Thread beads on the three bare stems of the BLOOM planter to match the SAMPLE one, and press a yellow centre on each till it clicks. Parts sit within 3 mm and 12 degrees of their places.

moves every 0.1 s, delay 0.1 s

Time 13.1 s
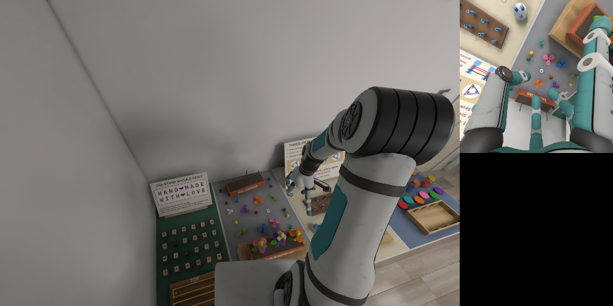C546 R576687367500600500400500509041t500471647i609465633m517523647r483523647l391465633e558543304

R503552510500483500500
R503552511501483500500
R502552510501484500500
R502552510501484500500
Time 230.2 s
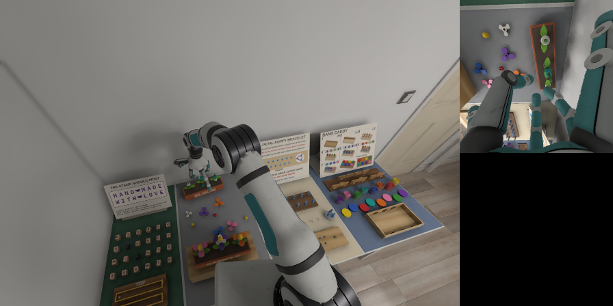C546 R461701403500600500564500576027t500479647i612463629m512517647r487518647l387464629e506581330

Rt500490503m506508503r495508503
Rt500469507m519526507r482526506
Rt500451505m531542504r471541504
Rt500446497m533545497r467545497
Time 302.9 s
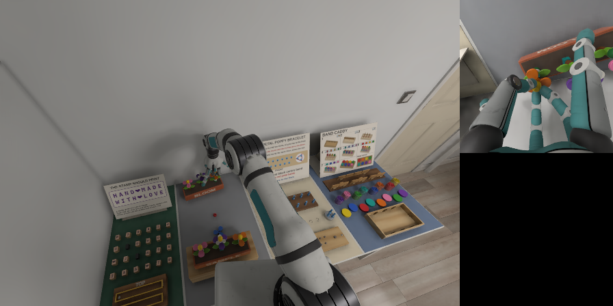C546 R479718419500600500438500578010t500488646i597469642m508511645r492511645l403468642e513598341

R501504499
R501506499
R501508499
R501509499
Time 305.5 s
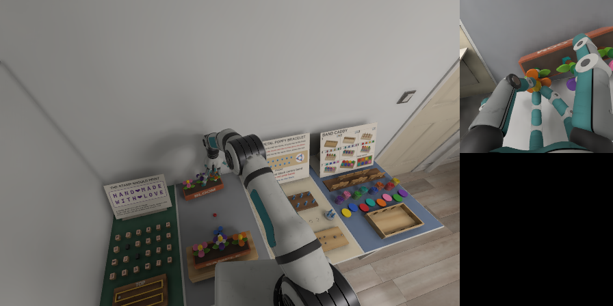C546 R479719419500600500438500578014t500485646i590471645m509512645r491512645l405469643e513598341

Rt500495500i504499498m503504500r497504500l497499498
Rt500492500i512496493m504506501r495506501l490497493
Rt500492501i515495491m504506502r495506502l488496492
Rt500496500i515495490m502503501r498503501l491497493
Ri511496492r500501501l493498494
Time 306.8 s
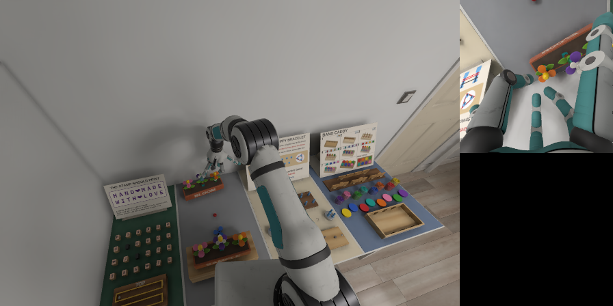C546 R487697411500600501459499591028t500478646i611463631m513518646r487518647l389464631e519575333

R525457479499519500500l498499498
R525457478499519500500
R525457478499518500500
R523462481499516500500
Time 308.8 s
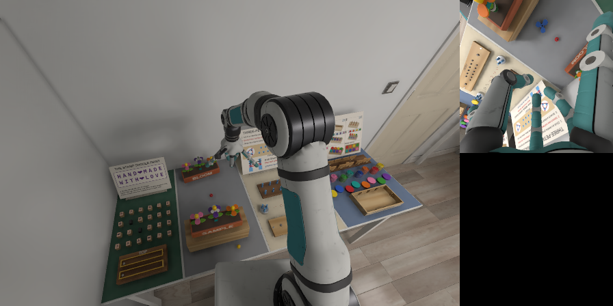C546 R503669398500600500500500600028t500478646i611463631m513518646r487518647l387463629e530551315

B435489500
B437489500
B441490500
B446491500
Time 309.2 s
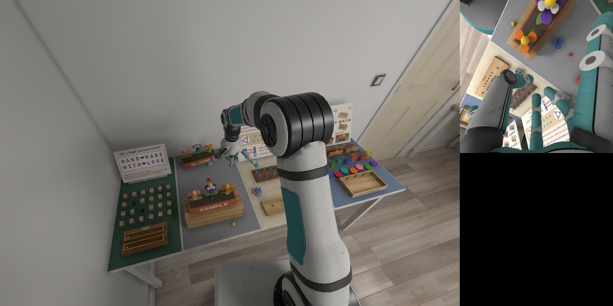C546 R503669398500600500500500600028t500478646i611463631m513518646r487518647l387463629e529552316

B452492500
B461493501
B470495501
B480497500
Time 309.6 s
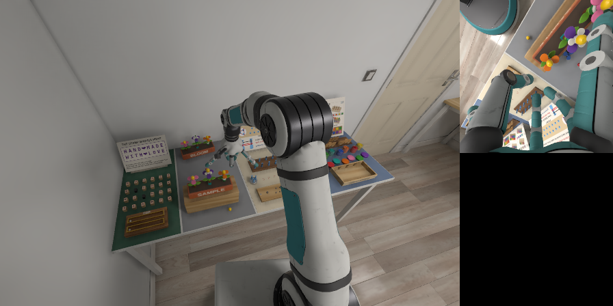C546 R503669399500600500500500600028t500478646i611463631m513518646r487518647l387463629e529552317

B490498500
hold
hold
hold
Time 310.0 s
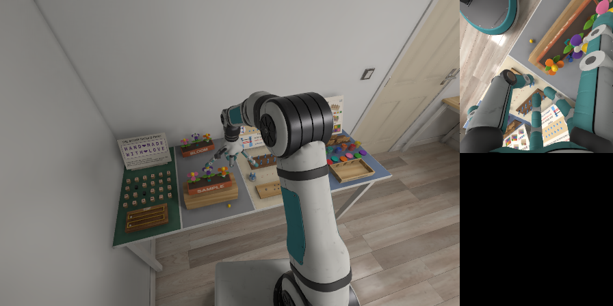C546 R503669398500600500500500600028t500478646i611463631m513518646r487518647l387463629e530552316

hold
hold
hold
hold
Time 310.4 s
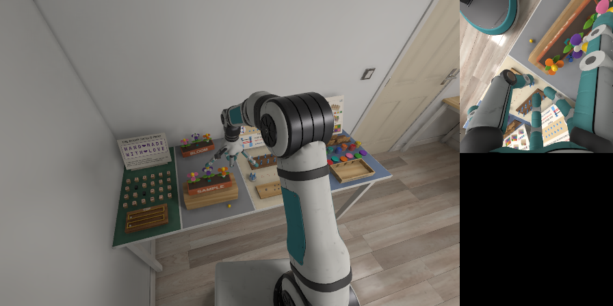C546 R503669398500600500500500600028t500478646i611463631m513518646r487518647l387463629e530552316

R505507495500503499500
R510517491501506497500
R515528487501509496500
R519536484501511495500
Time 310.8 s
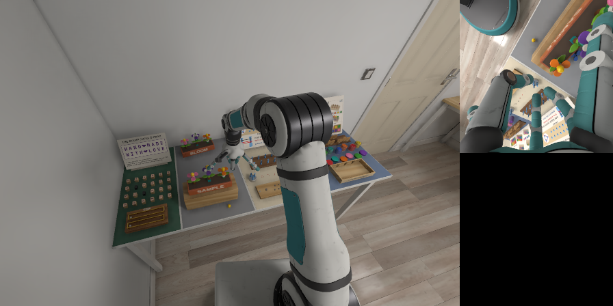C546 R507677395504600501509499600028t500478646i611463630m513518646r487518647l387463629e529552317

R520540483501512494500
R519540483502512493500
R519540483501512493500
R518540484500512493500
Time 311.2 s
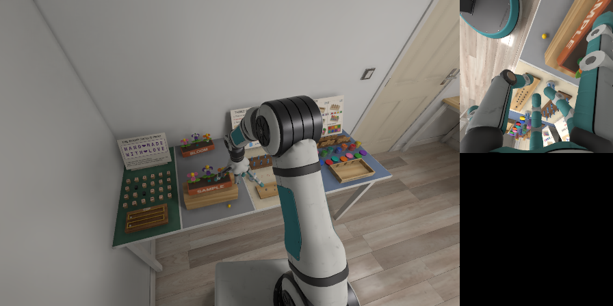C546 R515695388514599500527496596028t500478646i611463630m513518646r487518647l387463629e528557322

R518541485500513493500
R517542486500513494500
R516543486500512494500
R515543487500512493500
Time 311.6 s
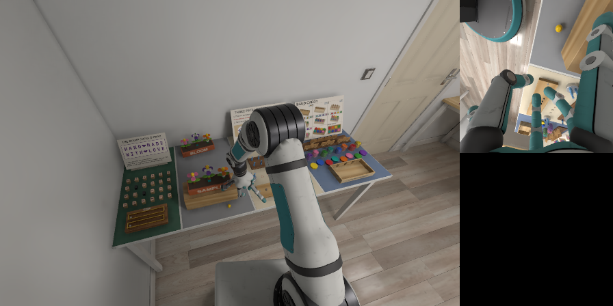C546 R523714381523597496545493589028t500478646i611463630m513518646r487518647l387463629e525568331

R512544489499512493500
R510543491499512494500
R506535495499510496500
R503524497499507497500
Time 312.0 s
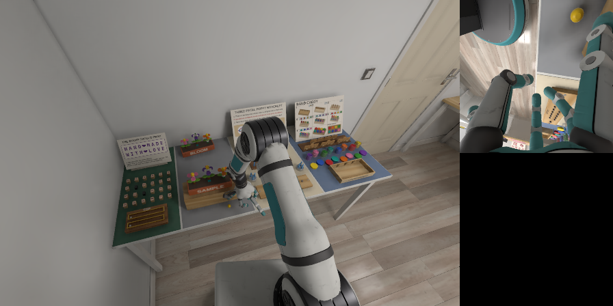C546 R527733378531594489559490580028t500478646i611463630m513518646r487518647l387463629e523583339

R502512498
R501503499
hold
hold
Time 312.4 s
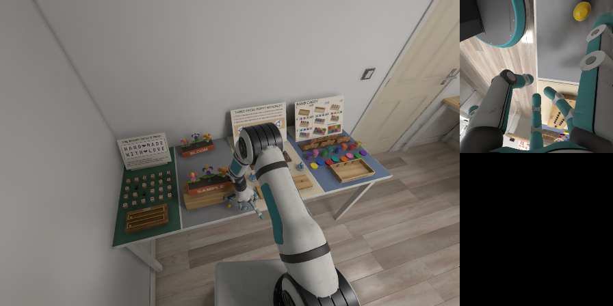C546 R527736378532594488561490579028t500478646i611463630m513518646r487518647l387463629e522586341

hold
R500505500
R499511501
R499513501
R500512499
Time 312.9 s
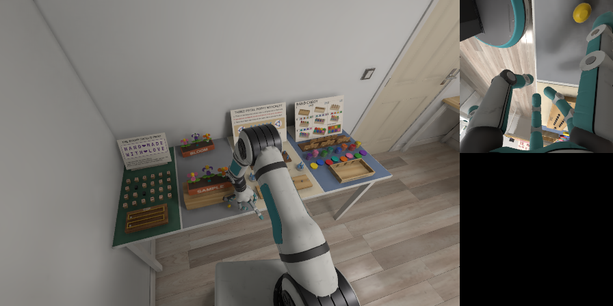C546 R527739378532594488561490579028t500478646i611463630m513518646r487518647l387463629e521590342

R501509499
R501505499
R501501495
R501500491
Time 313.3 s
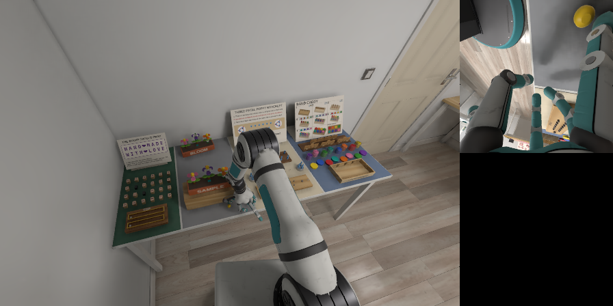C546 R527743378532594488561490579028t500478646i611463630m513518646r487518647l387463629e521592342

R501499489
R501499489
R501499490
R501499490
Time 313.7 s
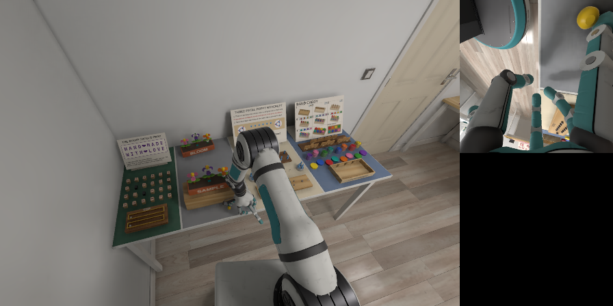C546 R527743374532594488561490579028t500478646i611463630m513518646r487518647l387463629e520591342

R501499489
R501499490
R501498494
R500494499
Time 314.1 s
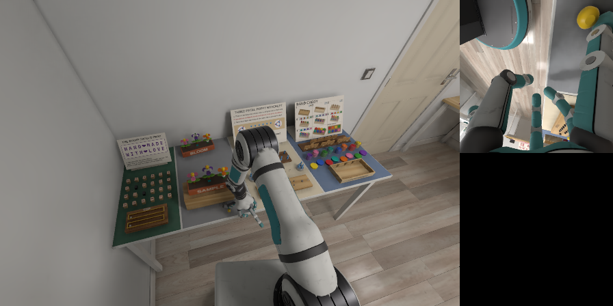C546 R527743370532594488561490579028t500478646i611463630m513518646r487518647l387463629e520589341

R500483501
R501474502
R501481500
R501493499
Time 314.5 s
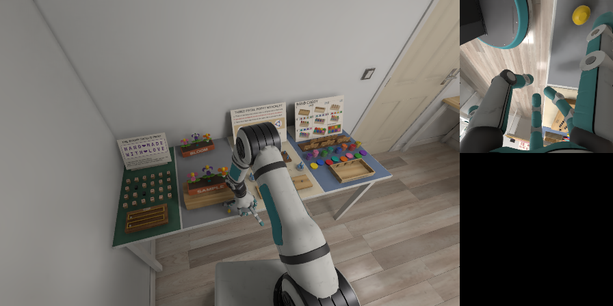C546 R527735371532594488561489579028t500478646i611463630m513518646r487518647l387463629e521583339

hold
hold
hold
hold
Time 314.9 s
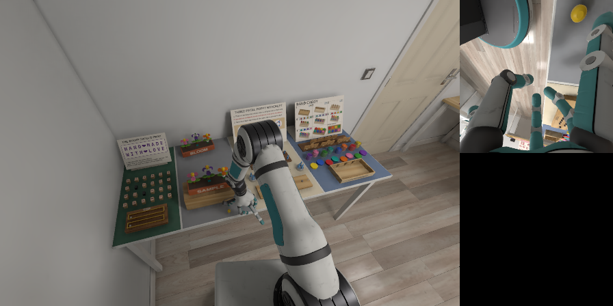C546 R527735370532594488561490579028t500478646i611463630m513518646r487518647l387463629e521583339

R499499499501497501500
R496499500501493503500
R493499501501489504500
R490499501502486506500
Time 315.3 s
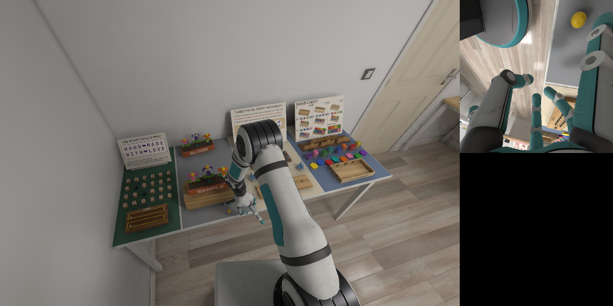C546 R525735371530595491555491583028t500478646i611463630m513518646r487518647l387463629e520582338

R489499501502485507500
R490499501501485506500
R490500501500485506500
R489500502500485507500
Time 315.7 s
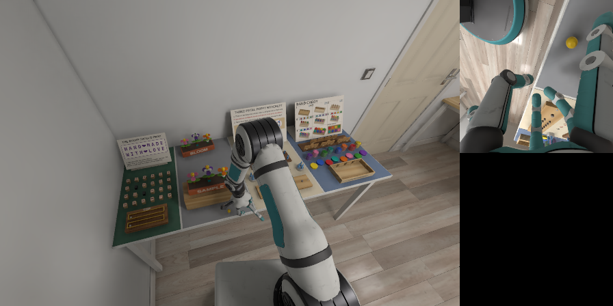C546 R519735372521598499533494594028t500478646i611463630m513518646r487518647l387463629e519579336

R489500502500485507500
R490500501500485507500
R490500501499485507500
R490500501499485506500
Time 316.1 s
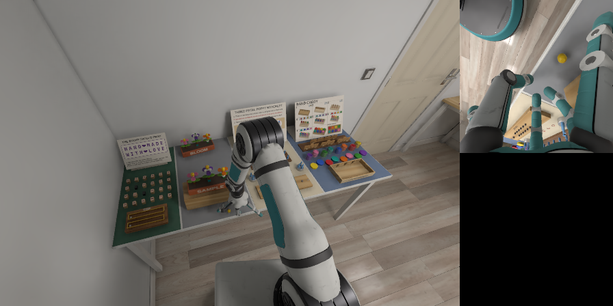C546 R515736373512599502513496599028t500478646i611463630m513518646r487518647l387463629e520579336

R490500502499485506500
R489501502498485506500
R484503503498487506500
R479505503498490505500
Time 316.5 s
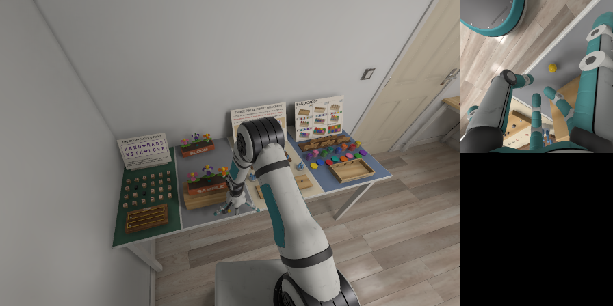C546 R508737374502600501489499599028t500478646i611463630m513518646r487518647l387463629e520580337

R481510503
R487514502
R493509500
hold
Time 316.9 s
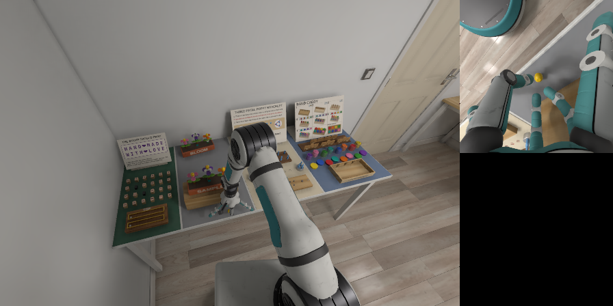C546 R501742375500600500485500599028t500478646i611463630m513518646r487518647l387463629e516585338

hold
hold
hold
R500502499500494500500
R499506499500489500500
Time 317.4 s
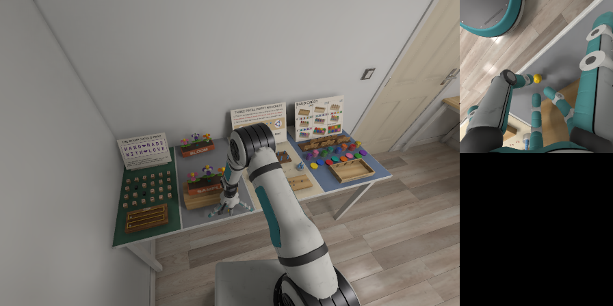C546 R501742375500600500484500599028t500478646i611463630m513518646r487518647l387463629e516585338

R499510499500492500500
R500512500
R501511499
R501508499
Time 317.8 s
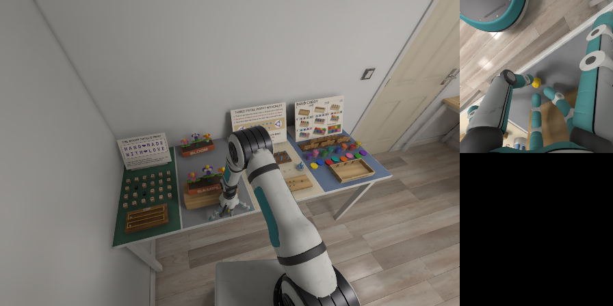C546 R501747375500600500474500597028t500478646i611463630m513518646r487518647l387463629e515590340

hold
R501500499
hold
hold
hold
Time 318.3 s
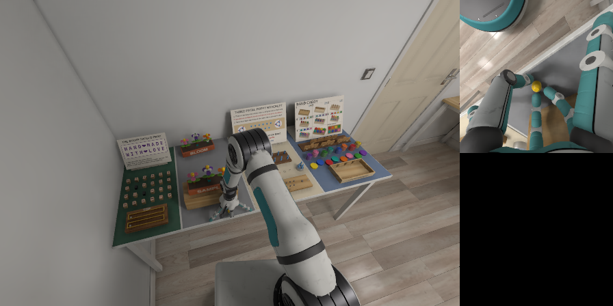C546 R501748375500600500474500597028t500478646i611463630m513518646r487518647l387463629e515591340

Rt500503500i501500499m498498500r502497500
Rt500506500m496495500r504494500
Rt500504500m495493500r503496500
Rt500505500m497496500r503495500
Rt500504500m497496500r503496500
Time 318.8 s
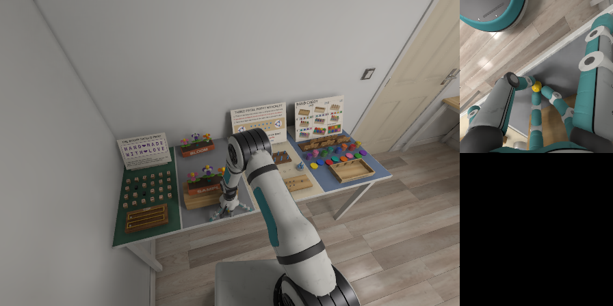C546 R501748375500600500474500597017t500483646i610464632m509513647r490514647l387463629e515591340

Rt500503500m499499500r501498500
Rt500502498m498497498r502497498l501500501
R501500499t500506496i499501501m496495496r503495496l504502504
Ri495502504l507503507
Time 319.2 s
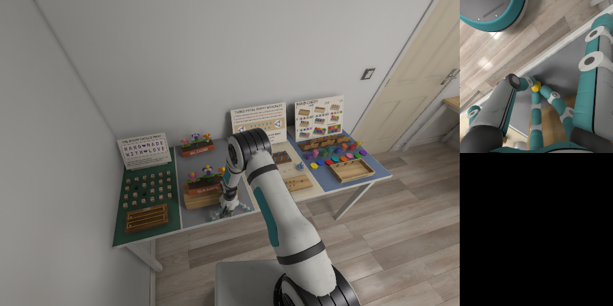C546 R501748375500600500474500597013t500485646i610464632m508512646r491512647l388463630e515591340

Rt500507497i493502505r504495497l508503507
R501493499i494502504m497495498l507502506
R501482499i498501502l506502505
R500468501l505501504
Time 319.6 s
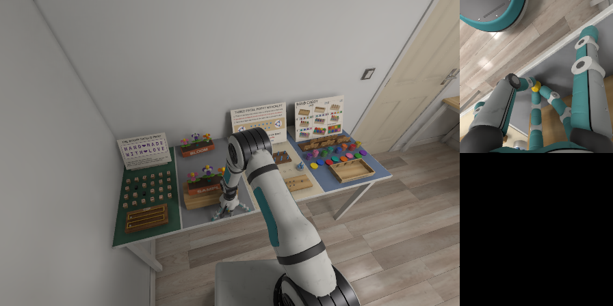C546 R501745375500600500474500597012t500485646i598468641m508511646r492512647l396467637e516588339

R498456502500499500500
R497449503i501499499
R496448505
R495448506
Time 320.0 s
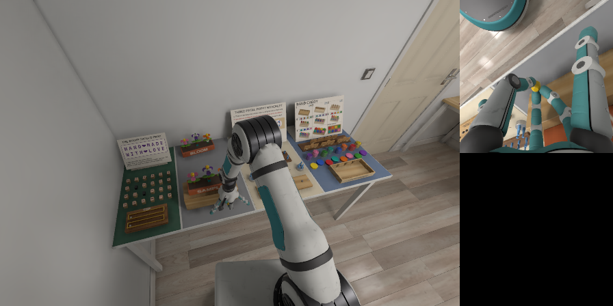C546 R499724377500600500473500596012t500485647i598468641m508511647r492512647l401468641e518572331

R494449507
R494449507
R494449507500499500500
R494448507
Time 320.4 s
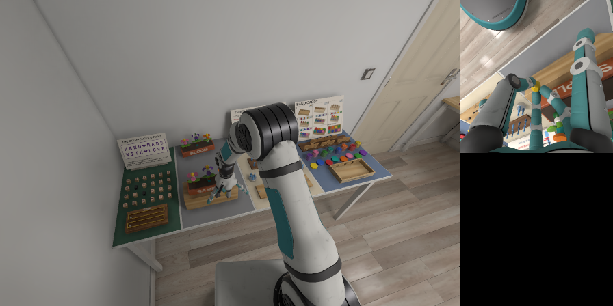C546 R496702380500600500473500596012t500485647i597468642m508511647r492512647l401468641e521559321

R493449508
R493449508
R493449508
R494455508
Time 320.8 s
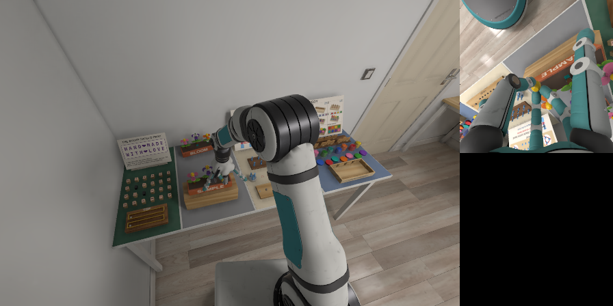C546 R493682384500600501473500596012t500485647i597468642m508511647r492512647l401468641e524552314

R496465506
R497478503
R499490500
hold
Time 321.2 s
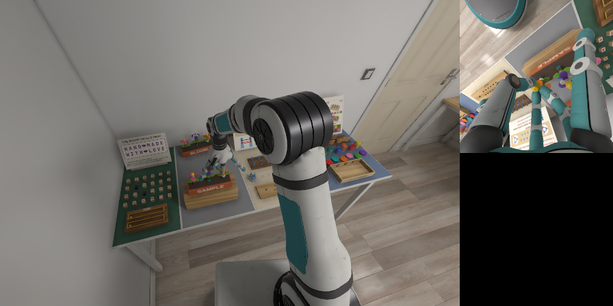C546 R491669386500600500473500596012t500485647i597468642m508511647r492512647l401468641e526548309

hold
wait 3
Rm498494497r503496498 B504501500
B510502500
R501500501 B517503500
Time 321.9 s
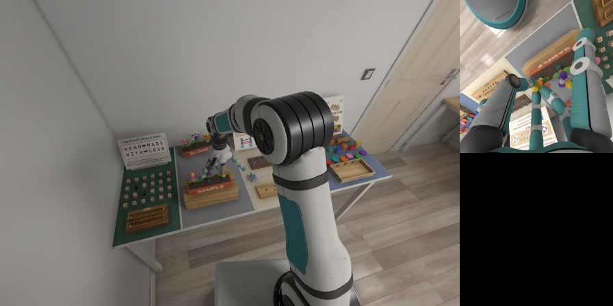C546 R491668386500600500473500596012t500485647i597468642m508511647r492512647l401468641e525548311

Rt500506497m497495497r502497498 B523504500
Rt500505497i505499497m498496497l498499498 B530505500
Ri506498496l497499498 B535506500
Rm498496498l496499497 B540507499
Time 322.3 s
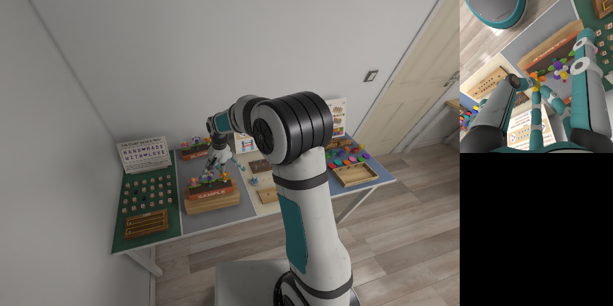C546 R491669387500600500473500596012t500485647i597468642m508511647r492512647l401468641e525548310

B544508499
B547509500
B549509500
B550509499
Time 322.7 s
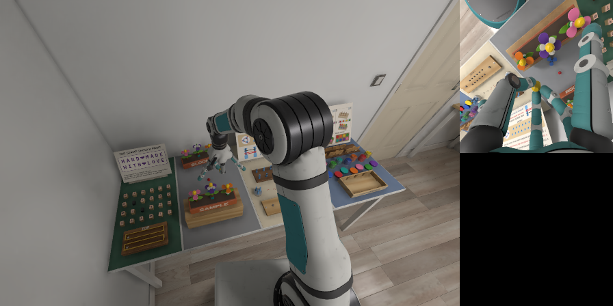C546 R491669386500600500473500596013t500485646i602467638m509511647r492512647l400467640e525548310

Ri501500499l496499497 B550509499
B549509500
B548509500
B545508499
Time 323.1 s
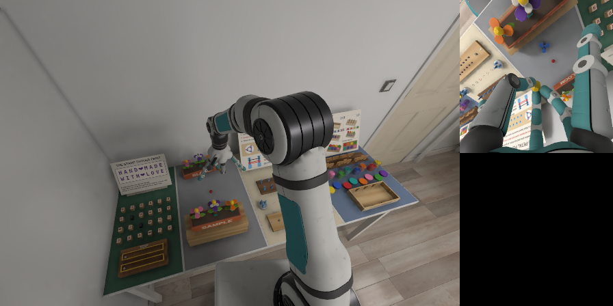C546 R491669386500600500473500596013t500485646i600467640m509511647r492512647l399467639e525548312

B542507499
B537506500
B532506500
B526505500
